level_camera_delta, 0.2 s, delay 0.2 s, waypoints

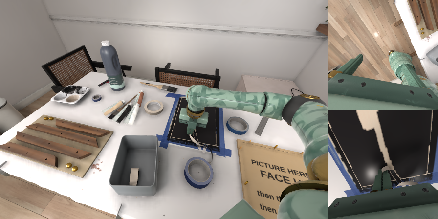R 120 503 375, -1 100 -1, 96 1 -26, 1. L -510 179 -50, 0 100 0, 88 0 48, 110. Base. Head -29 44. Camera 1269, 0 69 72, 100 0 0

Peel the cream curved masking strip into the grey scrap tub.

R500499500501499499499 L500500500500500500500 B500500500
